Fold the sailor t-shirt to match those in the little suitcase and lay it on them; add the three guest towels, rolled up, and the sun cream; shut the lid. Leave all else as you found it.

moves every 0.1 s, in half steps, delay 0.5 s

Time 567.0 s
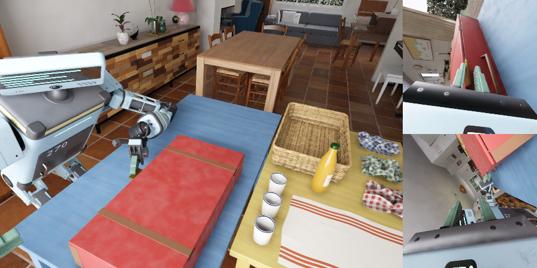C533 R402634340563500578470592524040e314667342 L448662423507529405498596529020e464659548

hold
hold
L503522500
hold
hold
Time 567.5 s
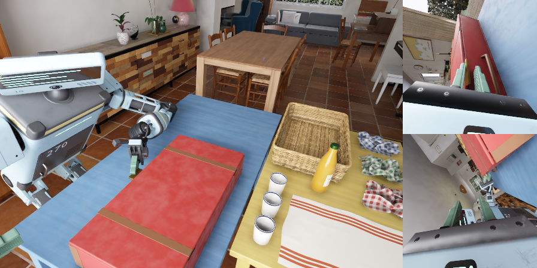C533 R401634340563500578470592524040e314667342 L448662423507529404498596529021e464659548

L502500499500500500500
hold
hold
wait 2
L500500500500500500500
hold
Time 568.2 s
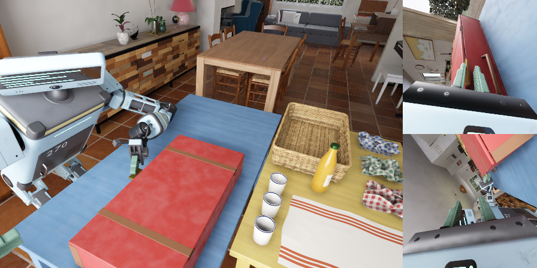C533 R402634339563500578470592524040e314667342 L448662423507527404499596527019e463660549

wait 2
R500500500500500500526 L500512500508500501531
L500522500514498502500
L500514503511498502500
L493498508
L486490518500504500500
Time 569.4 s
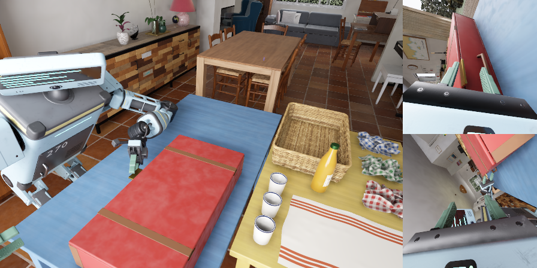C533 R402634339563500578470592524066e314667342 L446664424506534406497594534050e464659548

L498456541500522500500e497406550
L503462535500518500500e492416540
L505466531501514502500e488436531
L505464531501514502500e484466529
L507458537500514500500e478498534
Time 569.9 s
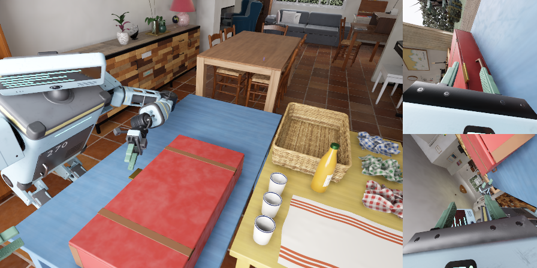C533 R402634339563500578470592524066e314667342 L441657434491534406502594534050e464648558

L511452546500514500500e472508543
L513448552501516502500
L516442555500516500500
L514450549498512501500
L506474525498508501500
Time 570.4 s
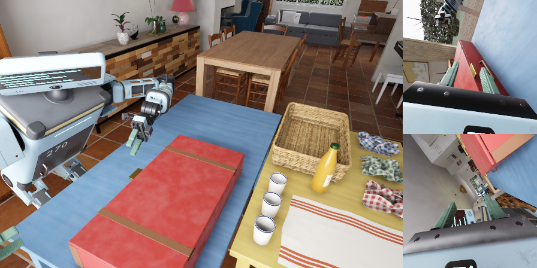C533 R402634339563500578470592524066e314667342 L442646444478534409507594534050e461629570

L501494504
hold
L500500500
hold
hold
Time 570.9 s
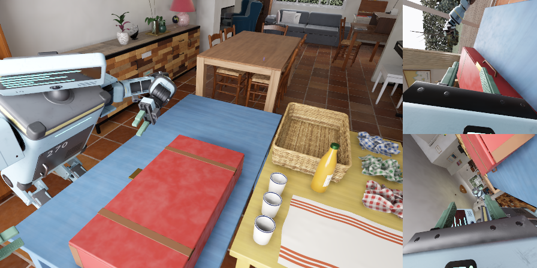C533 R402634340563500578470592524066e314668342 L446633457467534412510594532050e453629580

hold
hold
hold
hold
hold
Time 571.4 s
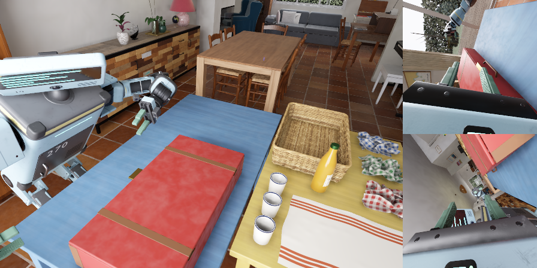C533 R402634339563500578470592524066e314668342 L446632457466533412511594532050e453629580

hold
hold
hold
hold
hold
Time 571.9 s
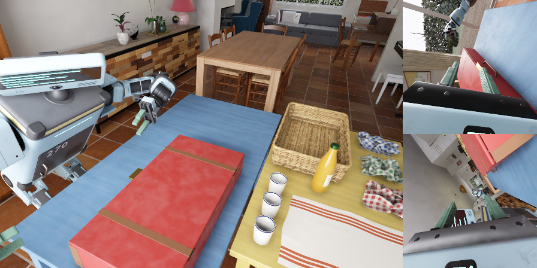C533 R402634339563500578470592524066e314668342 L446632457466533412510594532050e453629580

hold
hold
hold
hold
hold
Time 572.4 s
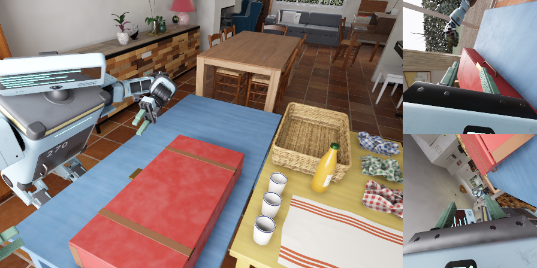C533 R402634339563500578470592524066e314668342 L446632457466533412510594532050e453629580

done
